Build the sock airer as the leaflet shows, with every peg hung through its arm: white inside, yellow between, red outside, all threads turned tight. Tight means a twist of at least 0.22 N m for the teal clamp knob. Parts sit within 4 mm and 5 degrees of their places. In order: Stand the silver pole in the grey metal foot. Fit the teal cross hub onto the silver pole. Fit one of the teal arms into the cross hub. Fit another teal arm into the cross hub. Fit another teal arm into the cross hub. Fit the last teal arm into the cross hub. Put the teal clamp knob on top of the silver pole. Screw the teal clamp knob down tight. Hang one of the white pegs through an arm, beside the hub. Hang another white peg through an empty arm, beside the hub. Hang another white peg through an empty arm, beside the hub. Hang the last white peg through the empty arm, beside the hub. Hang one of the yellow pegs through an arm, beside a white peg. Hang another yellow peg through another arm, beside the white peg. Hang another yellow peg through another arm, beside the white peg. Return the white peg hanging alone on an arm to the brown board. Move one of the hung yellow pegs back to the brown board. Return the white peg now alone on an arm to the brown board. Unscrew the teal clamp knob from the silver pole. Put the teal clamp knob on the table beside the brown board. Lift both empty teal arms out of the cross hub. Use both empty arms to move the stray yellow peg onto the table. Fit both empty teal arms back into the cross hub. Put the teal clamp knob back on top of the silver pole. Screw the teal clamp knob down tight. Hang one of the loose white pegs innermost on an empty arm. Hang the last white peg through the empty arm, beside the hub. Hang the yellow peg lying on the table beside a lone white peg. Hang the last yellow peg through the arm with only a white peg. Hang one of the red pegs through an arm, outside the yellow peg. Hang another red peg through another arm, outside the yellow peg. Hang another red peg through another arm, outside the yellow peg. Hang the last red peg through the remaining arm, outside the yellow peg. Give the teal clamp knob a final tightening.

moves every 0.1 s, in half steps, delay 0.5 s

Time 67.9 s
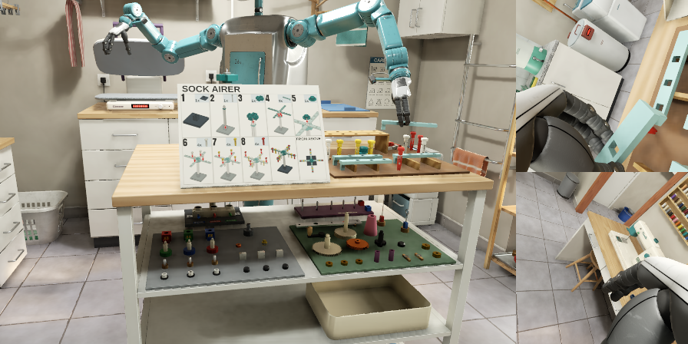C516 R335494729500600500441500419096t515488623i521606624m504606625e385492789 L614544560524597495526499597019t515471624i524437625m506437625e606453640

L403428538504570502500
L403428538504570502500e502508499
L403428538503570501500
L403430538504570499500
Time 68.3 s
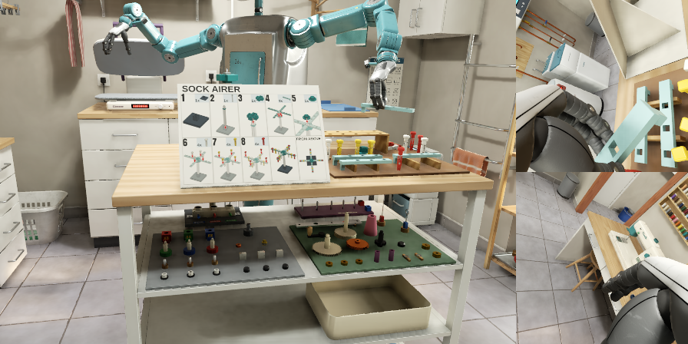C516 R335494729500600500441500419096t515488623i521606624m504606625e385492789 L597532568520597488564497577019t515471624i524437625m506437625e613452653

L402432537504568499500
L398436535503564501500
L394442532501560502500
L390450530500556500500
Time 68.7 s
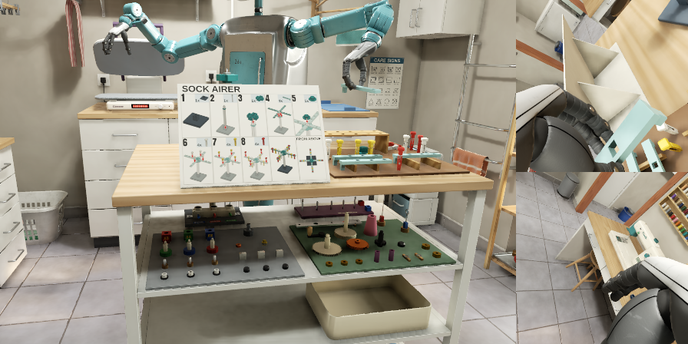C516 R335494729500600500441500419096t515488623i521606624m504606625e385492789 L577517576511598482593496538019t515471624i524437625m506437625e615454657

L387460530500550500500
L385468526498544501500
L383476523498538501500
L382482521499532503500
